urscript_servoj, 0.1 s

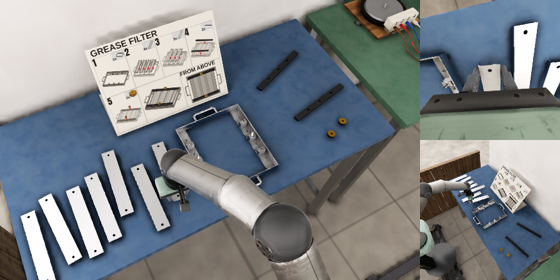R joints -9 40 5 89 -6 48 22, 620 124 45, 7 -1 -100, 9 100 0, 40. Torso joints 505. Base. Camera 198 268 1113, 44 -25 -86, -45 -89 3
servoj([-0.1594, 0.6977, 0.0863, 1.5468, -0.1014, 0.8371, 0.3754])
rq_move(162)
set_torso([0.505])
set_base([0.000, 0.000, 0.0000])

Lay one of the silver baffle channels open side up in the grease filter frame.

servoj([-0.1983, 0.5735, 0.0479, 1.6210, -0.1474, 0.7296, 0.4206])
rq_move(165)
